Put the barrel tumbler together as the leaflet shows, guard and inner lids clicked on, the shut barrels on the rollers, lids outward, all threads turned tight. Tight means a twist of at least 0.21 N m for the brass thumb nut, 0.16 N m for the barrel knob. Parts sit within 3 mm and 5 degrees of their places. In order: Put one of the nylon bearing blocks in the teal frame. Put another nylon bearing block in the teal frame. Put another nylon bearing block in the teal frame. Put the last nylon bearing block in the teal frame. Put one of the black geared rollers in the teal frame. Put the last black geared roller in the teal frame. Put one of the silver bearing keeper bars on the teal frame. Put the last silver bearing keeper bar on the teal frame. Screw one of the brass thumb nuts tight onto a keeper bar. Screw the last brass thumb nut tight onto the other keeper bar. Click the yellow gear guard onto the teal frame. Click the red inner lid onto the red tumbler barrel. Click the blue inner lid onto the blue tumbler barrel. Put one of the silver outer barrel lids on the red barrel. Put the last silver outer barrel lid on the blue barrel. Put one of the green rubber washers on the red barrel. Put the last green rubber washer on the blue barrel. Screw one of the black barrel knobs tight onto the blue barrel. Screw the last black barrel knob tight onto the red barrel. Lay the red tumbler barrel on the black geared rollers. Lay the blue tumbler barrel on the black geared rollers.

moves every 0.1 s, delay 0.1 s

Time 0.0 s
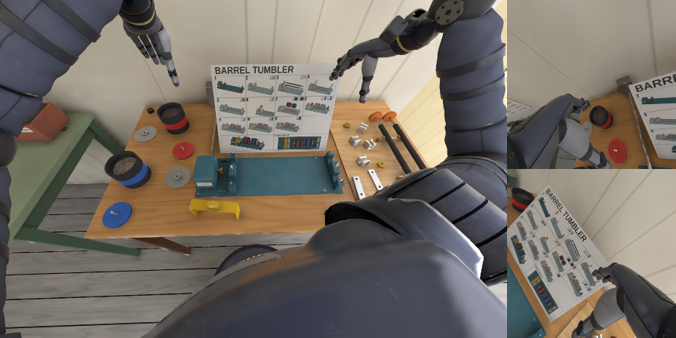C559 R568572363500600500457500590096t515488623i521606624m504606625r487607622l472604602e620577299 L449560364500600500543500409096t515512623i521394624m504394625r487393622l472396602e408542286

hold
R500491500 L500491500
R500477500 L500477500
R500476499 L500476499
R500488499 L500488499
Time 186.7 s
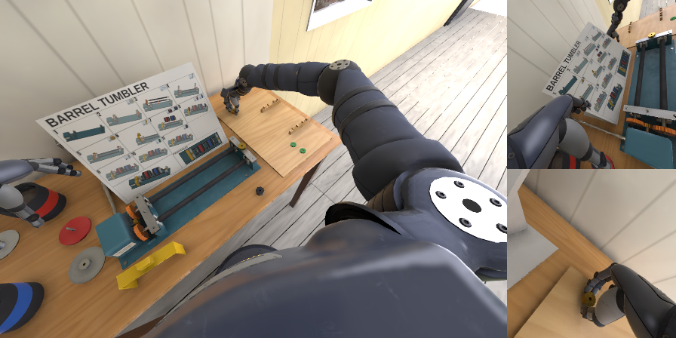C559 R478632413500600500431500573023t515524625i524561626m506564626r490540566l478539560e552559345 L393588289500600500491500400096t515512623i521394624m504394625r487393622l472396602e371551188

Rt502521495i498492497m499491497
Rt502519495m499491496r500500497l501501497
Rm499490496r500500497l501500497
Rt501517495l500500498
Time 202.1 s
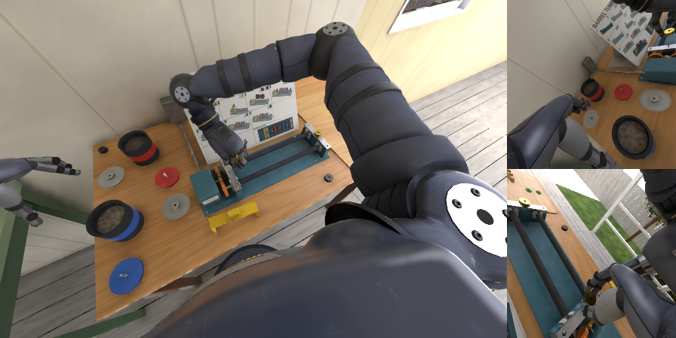C559 R487609326500600500584500446019t515527624i524560625m505563626r490543556l478542551e539543344 L394587289500600500491500400096t515512623i521394624m504394625r487393622l472396602e371551188

R490511494500480500500t500512497i499496499m500491497
R495507497500490500500
R499504499500496500500
Rm500491496
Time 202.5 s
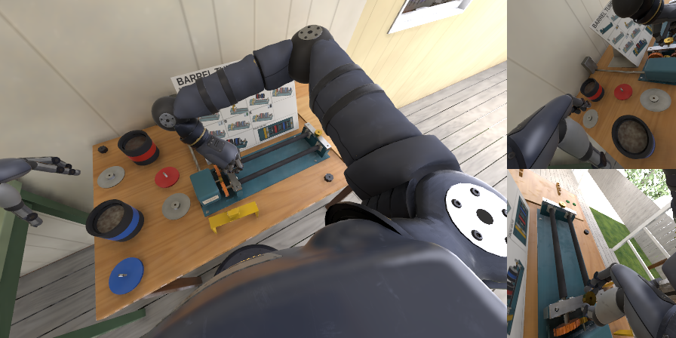C559 R483613323500600500597500476019t515527624i524560625m506563626r490543556l478542551e530543343 L394587289500600500491500400096t515512623i521394624m504394625r487393622l472396602e371551188

hold
hold
hold
R500500500500499500500
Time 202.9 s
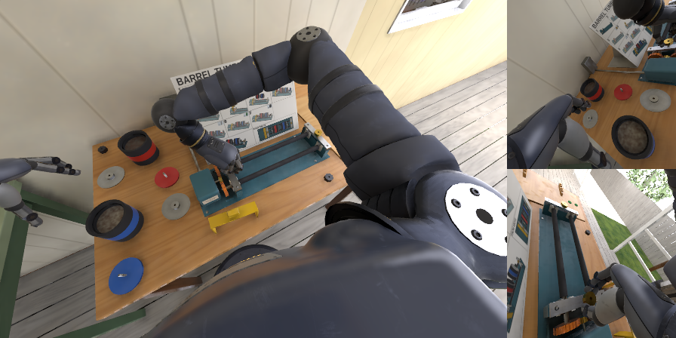C559 R483613323500600500597500477019t515527624i524560625m506563626r490543556l478542551e529543343 L394587289500600500491500400096t515512623i521394624m504394625r487393622l472396602e371551188

hold
hold
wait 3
R499500500
hold
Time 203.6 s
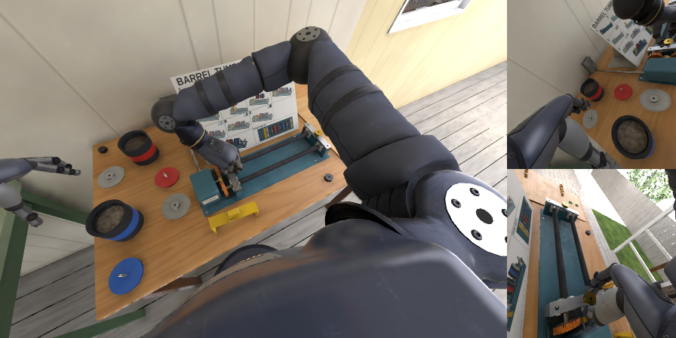C559 R483614323500600500597500478019t515527624i524560625m506563626r490543556l478542551e529543343 L394587289500600500491500400096t515512623i521394624m504394625r487393622l472396602e371551188

hold
hold
R502502500500501500500
R503505500
R503506500
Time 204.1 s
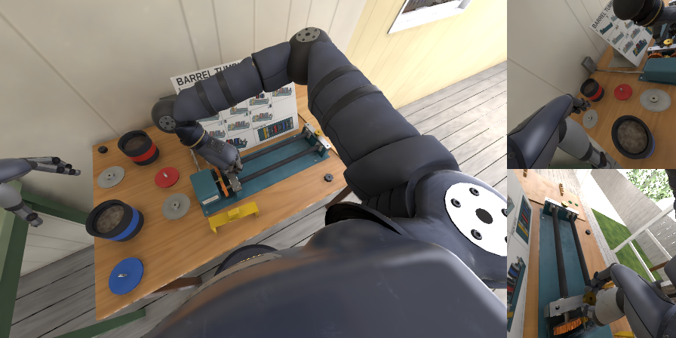C559 R483614323500600500597500477019t515527624i524560625m506563626r490543556l478542551e529544343 L394587289500600500491500400096t515512623i521394624m504394625r487393622l472396602e371551188

R501504500
R501505500t500514497
R501505500t500516496i499496499
R501505501t500518495i499495499m500491497
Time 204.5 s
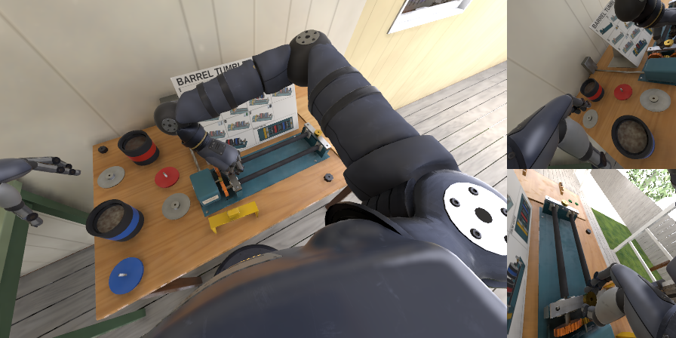C559 R483616323500600500597500477019t515526625i524559625m506562625r490543556l478542551e529545343 L394587289500600500491500400096t515512623i521394624m504394625r487393622l472396602e371551188

Rt501519495
hold
R500504500i499496498
R500503500
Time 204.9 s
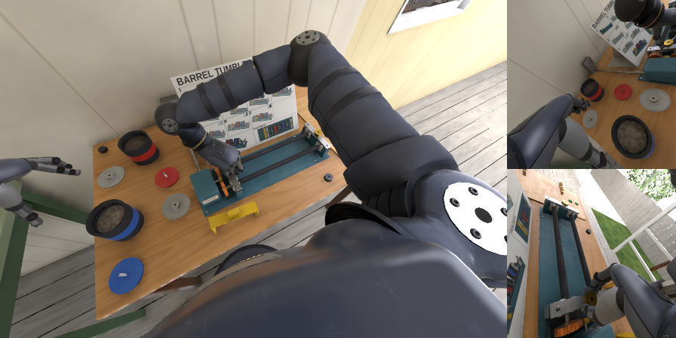C559 R483616323500600500597500477019t515527624i524559625m506562625r490543556l478542551e529545343 L394587289500600500491500400096t515512623i521394624m504394625r487393622l472396602e371551188

R501499500
R501494500
R500494501
R500496500t500512496i499497499m500491496
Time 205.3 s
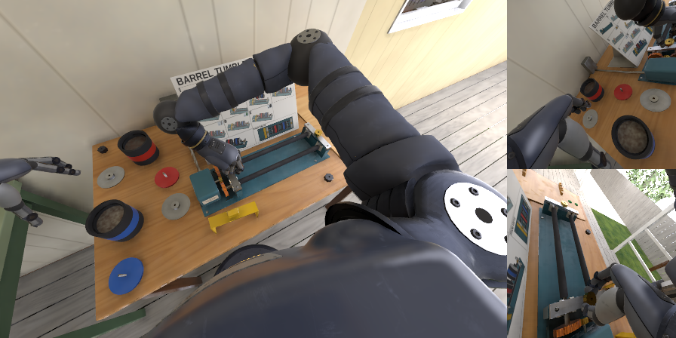C559 R483614323500600500597500477019t515528624i524560625m506563626r490543556l478542551e530544343 L394587289500600500491500400096t515512623i521394624m504394625r487393622l472396602e371551188

hold
R500499500
Rt500513497m500492497
hold
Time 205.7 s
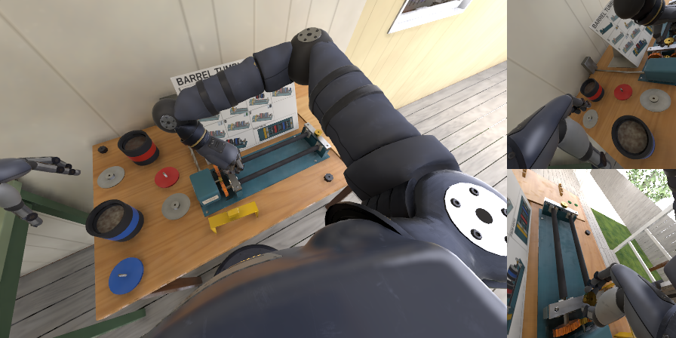C559 R483614323500600500597500477019t515527624i524560625m506563626r490543556l478542551e530544343 L393587289500600500491500400096t515512623i521394624m504394625r487393622l472396602e371551188

hold
R500503501
R501505502
R501505502
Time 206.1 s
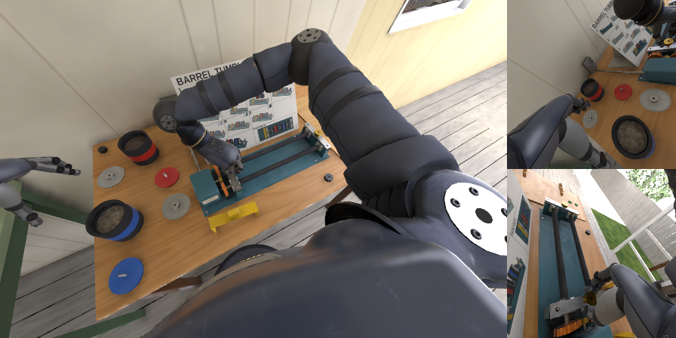C559 R483614323500600500597500477019t515527624i524560625m506563626r490543556l478542551e530544343 L394587289500600500491500400096t515512623i521394624m504394625r487393622l472396602e371551188

R501505501
R501504500e500498500
R501505500t500515496i499496499m500491496
Rt500517496i499495499
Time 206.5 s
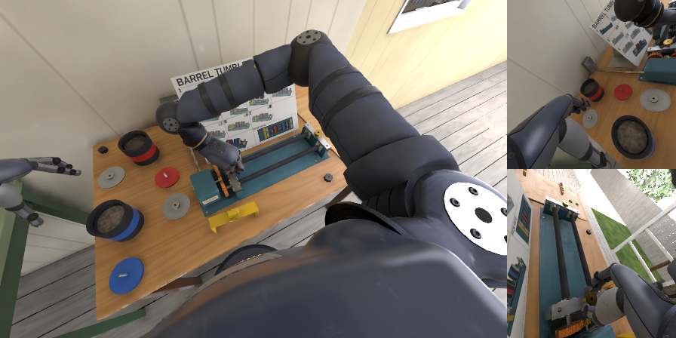C559 R483616324500600500597500477019t515527624i524560625m506563625r490543556l478542551e530545343 L394587289500600500491500400096t515512623i521394624m504394625r487393622l472396602e371551188

Rt500518495i499494498m500490496
hold
hold
R500501499
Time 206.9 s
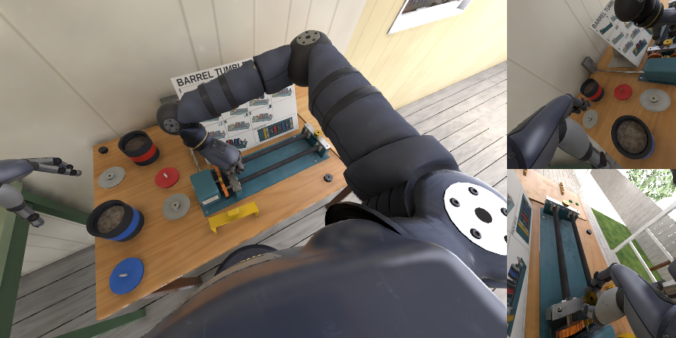C559 R483616324500600500597500477019t515527624i524559625m506562624r490543556l478542551e530545343 L394587289500600500491500400096t515512623i521394624m504394625r487393622l472396602e371551188

R500499499
R500498499
R499498500
R499498500t500513497i499498500m500492498
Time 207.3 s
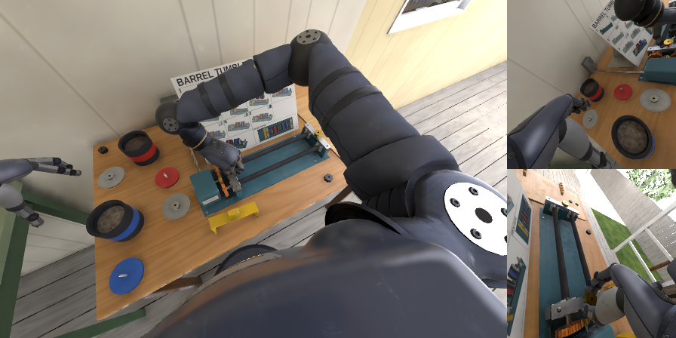C559 R483616324500600500597500477019t514527624i524559625m506563625r490543556l478542551e530545343 L394587289500600500491500400096t515512623i521394624m504394625r487393622l472396602e371551188

Rt501513497
Ri499497499m500491497
hold
hold
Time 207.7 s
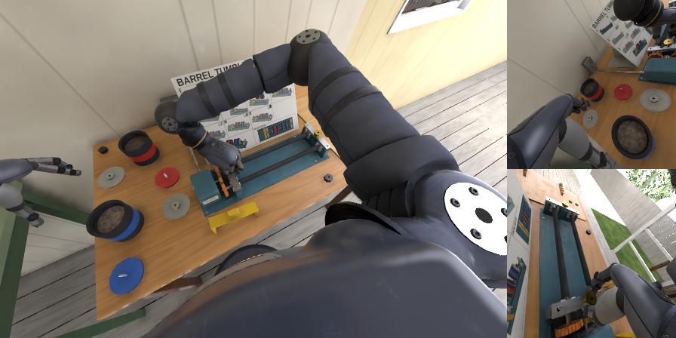C559 R483615324500600500597500477020t514528624i524560625m507564626r490543556l478542551e529544343 L393587289500600500491500400096t515512623i521394624m504394625r487393622l472396602e371551188

R501500499
R501501499
R501502499
R501502500
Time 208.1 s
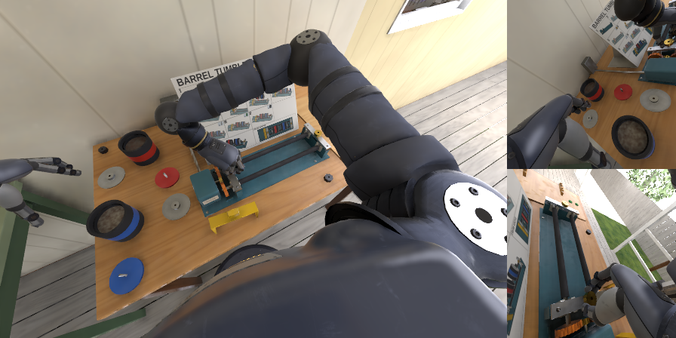C559 R483616323500600500597500477020t514528624i524560625m507564626r490543556l478542551e529544343 L394587289500600500491500400096t515512623i521394624m504394625r487393622l472396602e371551188

R500502500
R500502500
R500502500
R501502500
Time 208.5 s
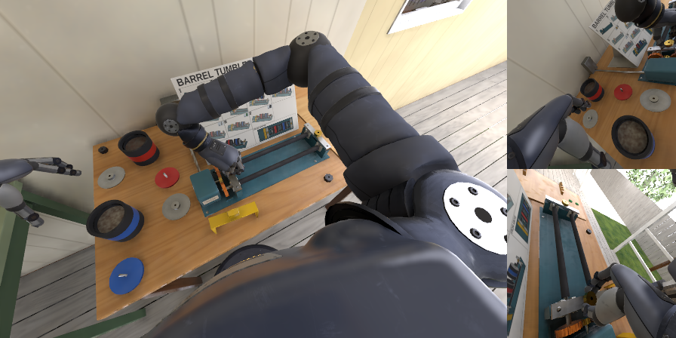C559 R483617323500600500597500477020t514527624i524560625m507564626r490543556l478542551e529545343 L394587289500600500491500400096t515512623i521394624m504394625r487393622l472396602e371551188

R501502500
hold
R500501500t502515496i499496499m499490496
Rt502517495i499495498
R500501500501504500500t503520494i499493498m499488495
R500501500501523501500
R500501500500543501500t502520494m499487494e520507505
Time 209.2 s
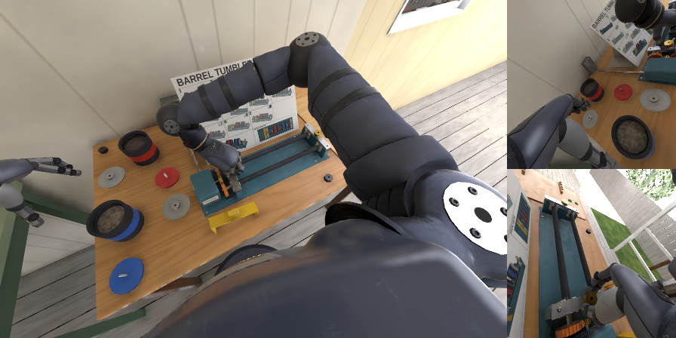C559 R483617323500600500597500474019t515528624i524560625m506563626r490543556l478542551e529546343 L394587289500600500491500400096t515512623i521394624m504394625r487393622l472396602e371551188

R500501500499552500500
R499501500499554500500e532504505
R498501501500555501500
R498501501500555501500e544503503
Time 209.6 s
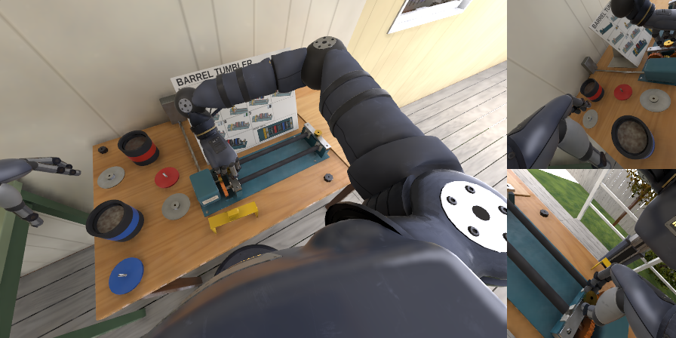C559 R483616323500600500557500418018t516528624i524560625m506564625r490543556l478542551e540547345 L393587289500600500491500400096t515512623i521394624m504394625r487393622l472396602e371551188

R498501501500555501500i498491497m500486494
R498501502500555501500e549498497
R498501503500555501500
R498501503500554501500e544489492
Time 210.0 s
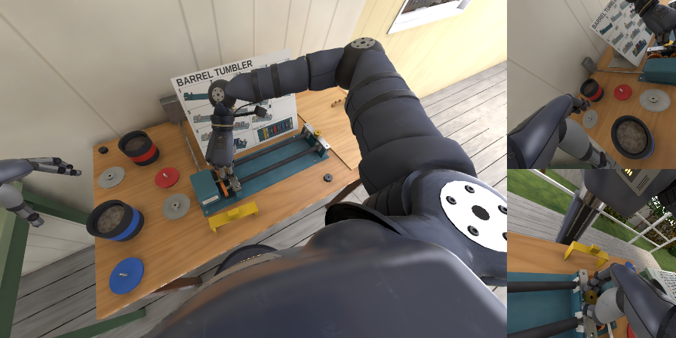C559 R483617323500600500478500402018t516529624i524561626m506564625r490543556l478542551e560548346 L393587289500600500491500400096t515512623i521394624m504394625r487393622l472396602e370551188

R498501504500550501500 Le500501500
R499502505501546501500e525477491
R499501505501540501500t498518494e513470492
R499501505500532501500e504471494
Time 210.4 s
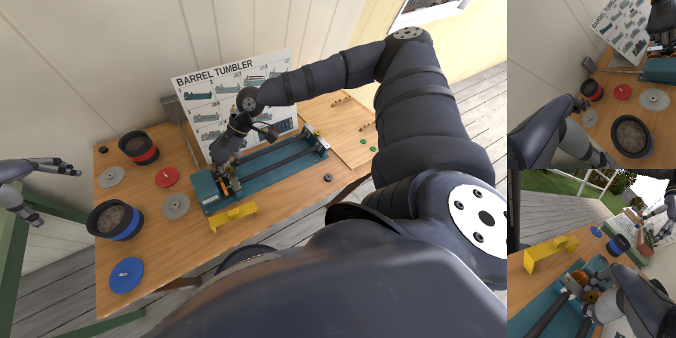C559 R483617323501600500417501443018t518529624i524562626m506564625r490543556l478542551e575541342 L393587289500600500491500400096t515512623i521394624m504394625r487393622l472396602e371551189

R500501505500527501500e501477496
R500501505500524500500e503490498
R500502505500524500500e506505499
R501502504501527500500
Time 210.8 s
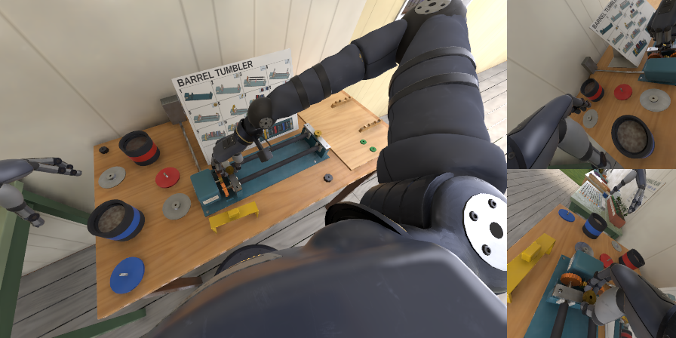C559 R483618323500600499402500483019t518529624i524561626m506564625r490543556l478542551e576533340 L394588289500600500491500400096t515512623i521394624m504394625r487393622l472396602e371551189

R501501505501531500500t496518494m499487495
R501501505501533500500
R501502505501537500500
R501502506501545500500e477520509
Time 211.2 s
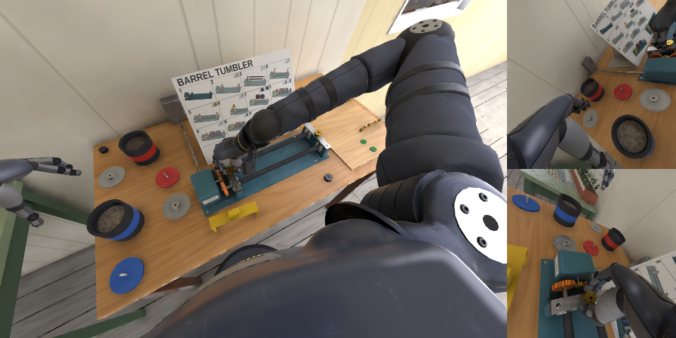C559 R483617323500600499403500526019t517529624i524561626m506564625r490543556l478542551e579541341 L394587289500600500491500400096t515512623i521394624m504394625r487393622l472396602e371551189

R502501506501552500500e461516512
R502501506501555499500e448517512
R502502506500555499500e443518508
R503501505500555499500e442515503
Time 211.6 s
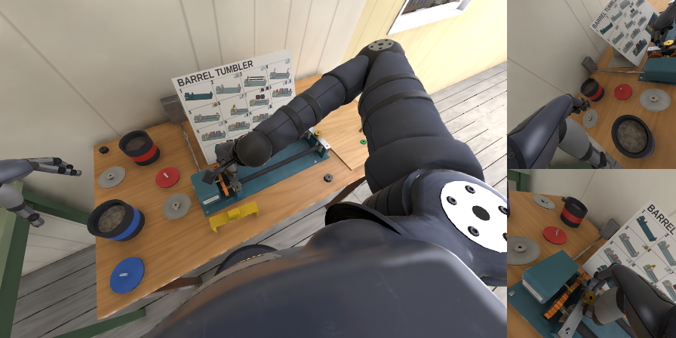C559 R483617323499600499445500584019t517528624i524560625m506562625r490543556l478542551e564550345 L394588289500600500491500400096t515512623i521394624m504394625r487393622l472396602e371551189

R504501503501555499500t496521494i498493498m500490496e442499500
R504501502501555498500e443478495 Le501501500
R504501502501545498500e457472494
R504501501501523499500e480485496
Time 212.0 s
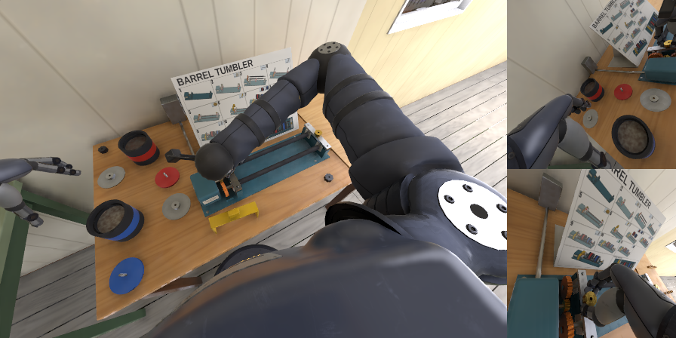C559 R483617323499600499524501597019t515526624i523559625m506562625r490543556l478542551e539549345 L394587289500600500491500400096t515512623i521394624m504394625r487393622l472396602e371551188

R504501501500507499500
hold
hold
Rt500513497i500498499m500495498e500495500
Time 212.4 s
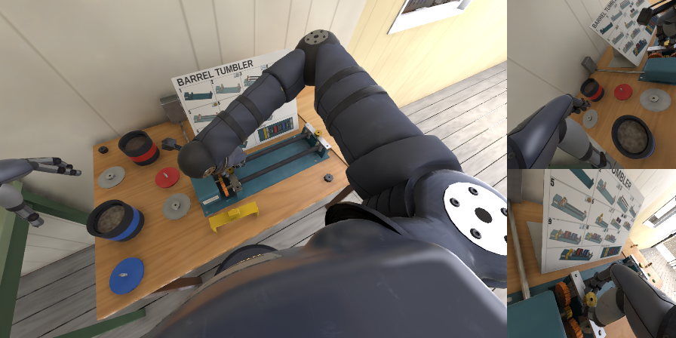C559 R483617324499600500543500590019t513526624i523558625m506562625r490543556l478542551e534545344 L394587289500600500491500400096t515512623i521394624m504394625r487393622l472396602e371551188

Rt500501500i500499500m500499500
Rt500499500i500502500m500501500e498491499
R504501500500495500500t500498500i500503500m500503500
R502501500500475500500t499498500i500504500m500504500e512485501
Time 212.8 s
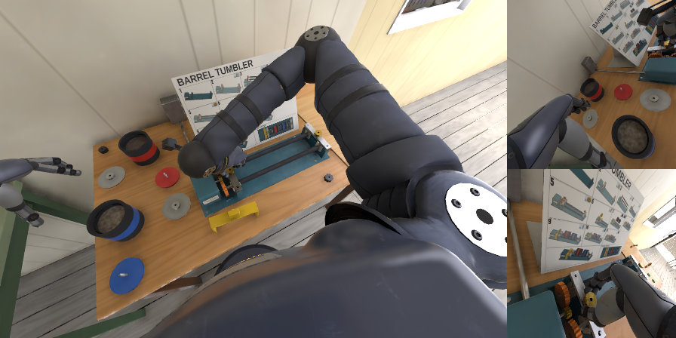C559 R483617324499600500543500590022t514523625i524559625m506562625r490543556l478542551e533543344 L394587289500600500491500400096t515512623i521394624m504394625r487393622l472396602e371551188

R500501500500454499500t499495499i500511500m500508500r500499502l500499501
R500500500500444500500t500497499i500512500r500498504l501498503
R501500500500443500500t501498499i500511500r500497505l501497504
R501500500500442500500t501501500i500507500m500502500r500499506l501499505e559488497
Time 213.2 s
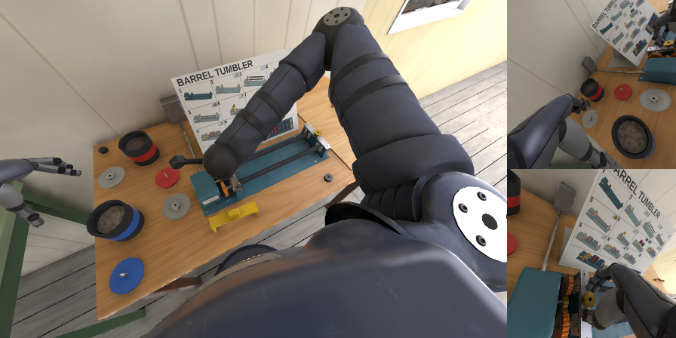C559 R483618324500600500487500599035t514519624i523568625m506570625r490542558l478541552e544536345 L394588289500600500491500400096t515512623i521394624m504394625r487393622l472396602e371551188

R500500499500442500500t501503500r500499504e559486493 L500500500
R500500498500443501500r500500504l500500503e550483489
R500500499500446501500
R500499500500461501500i500497501r500500502l500500502
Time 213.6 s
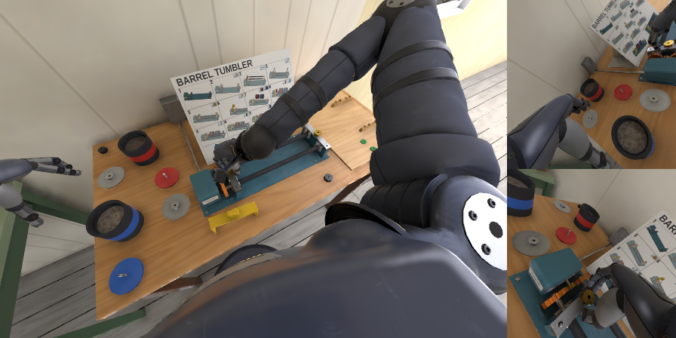C559 R483618323501600500417501555037t515521624i523575625m506571625r490540564l479539557e566530342 L393587289500600500491500400096t515512623i521394624m504394625r487393622l472396602e371551188

R499499500500479501500
R499500500499487501500i500497500
R500500500499489500500 L500500500
R501500500500490500500
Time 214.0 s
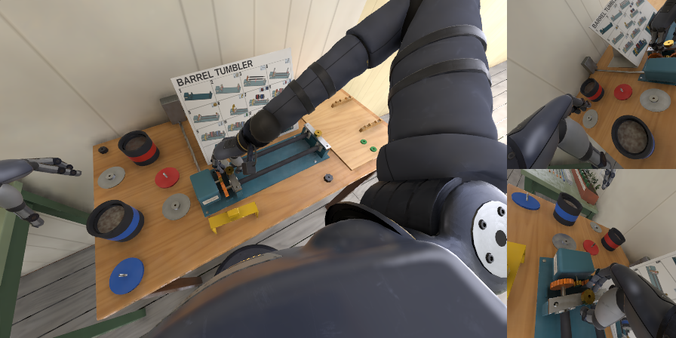C559 R483618323500600500401500517035t515522624i523572626m506571625r490540566l479539559e569523339 L394588289500600500491500400096t515512623i521394624m504394625r487393622l472396602e371551188

R501500500500490500500
R500500500500489500500
R500500500500489500500e490488496
R500500500500489500500e497497499
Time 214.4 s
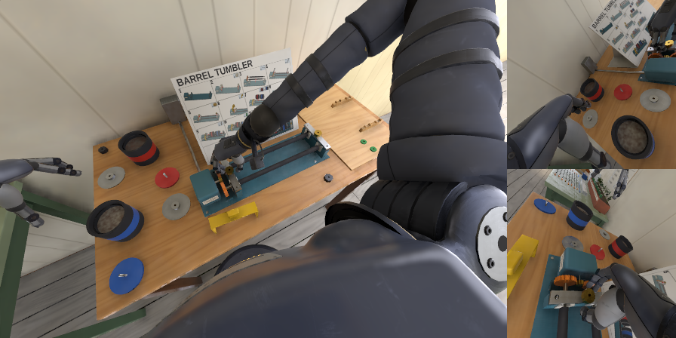C559 R483618323500600500400500500035t515522624i523572625m506571625r490540566l479539559e565516337 L393587289500600500491500400096t515512623i521394624m504394625r487393622l472396602e371551188

R500500500500489500500e499500500
R500500501500489500500e501502501
R500500500500489500500e505508503
R499500499500489500500
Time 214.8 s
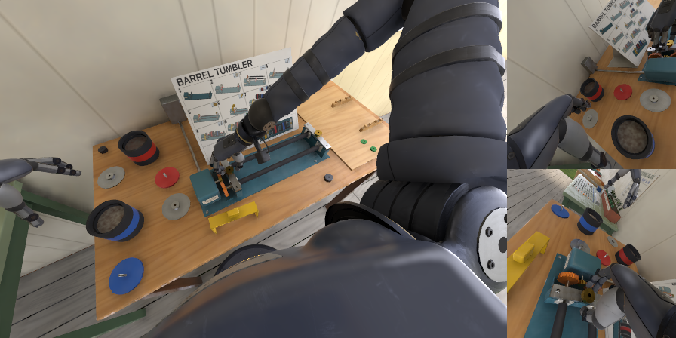C559 R483617323500600500401500484035t515522624i523572625m506571625r490540566l479539559e564515337 L393587289500600500491500400096t515512623i521394624m504394625r487393622l472396602e371551188

R500500499500489500500
R501500500500489500500
R501500500500489500500e515529505
R500500500500489500500
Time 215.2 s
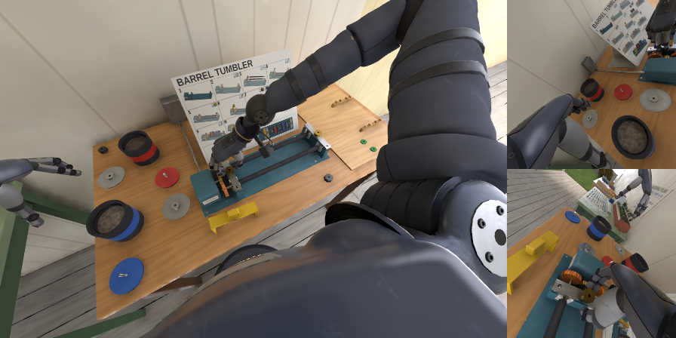C559 R483617323500600500405500468035t515522624i523572625m506571625r490540566l479539559e571526339 L394587289500600500491500400096t515512623i521394624m504394625r487393622l472396602e371551188

R500500500500489500500e508522503
R500500500500489500500
R501500500500489500500e503518502
R501500500500485500500
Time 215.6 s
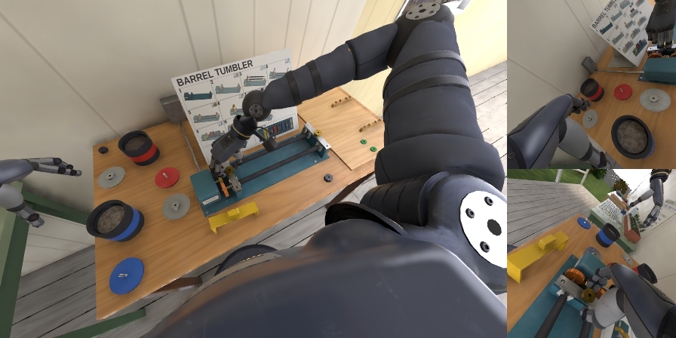C559 R483617323500600500412500452035t515522624i523572625m506571625r490540566l479539559e574536341 L394588289500600500491500400096t515512623i521394624m504394625r487393622l472396602e371551188

R500500499500471500500
R500500500500456500500
R500501500500447500500e463515509
R499501499500444500500
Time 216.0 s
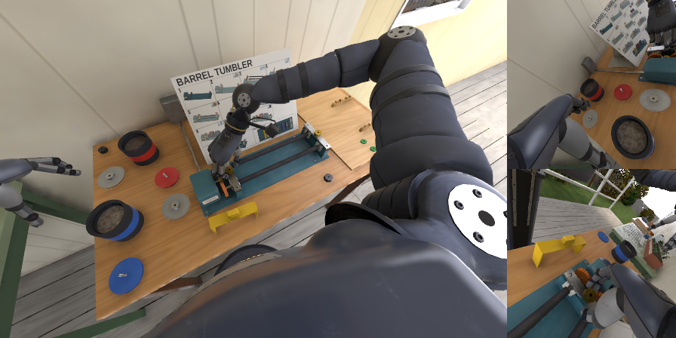C559 R483617323500600501440500420035t515522624i523572625m506571625r490540566l479539559e570545343 L393587289500600500491500400096t515512623i521394624m504394625r487393622l472396602e371551188

R500500499500443499500e450504505
R501500500501443499500i500499500 Le500497500
R500500500501443499500
R500501500501443499500e452492495
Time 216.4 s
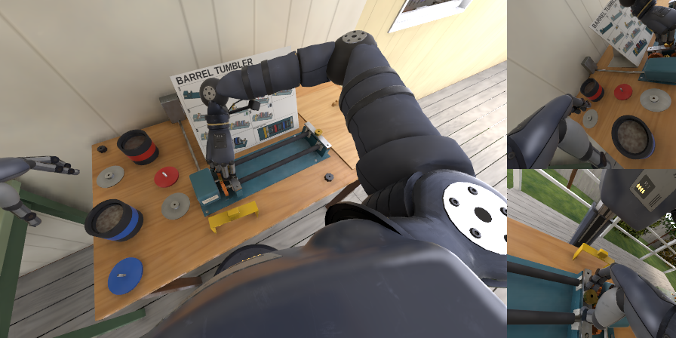C559 R483616323499600500521500402035t515522624i523572625m506571625r490540566l479539559e550546346 L394587289500600500491500400096t515512623i521394624m504394625r487393622l472396602e371551188

R501501501501442499500
R500500502501445499500e467490493
R500500501501465500500t500504500i500498500m500498500
R500500500501487500500t501509499i500496499m500496499r500500497l500500497
